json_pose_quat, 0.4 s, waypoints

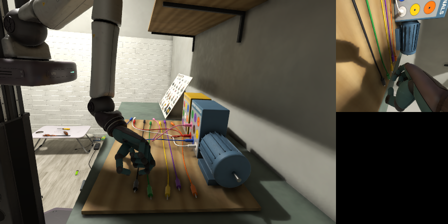R 482 -254 866, 8 -74 -67, 99 10 0, 9, tips 17 30 107, 18 64 108, 6 43 74, -10 41 66, -22 39 59. Base. Camera 557 -652 1154, 0 97 -26, 100 1 6
{"arm": {"position": [0.482, -0.254, 0.866], "rotation": [0.303, 0.611, 0.679, -0.273], "gripper": 0.009, "thumb": [0.017, 0.030, 0.107], "index": [0.018, 0.064, 0.108], "middle": [0.006, 0.043, 0.074], "ring": [-0.010, 0.041, 0.066], "little": [-0.022, 0.039, 0.059]}, "base": [0.000, 0.000, 0.000]}

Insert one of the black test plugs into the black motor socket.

{"arm": {"position": [0.486, -0.254, 0.832], "rotation": [0.303, 0.608, 0.681, -0.272], "thumb": [0.018, 0.029, 0.107], "index": [0.018, 0.065, 0.108], "ring": [-0.010, 0.041, 0.065], "little": [-0.021, 0.039, 0.060]}}
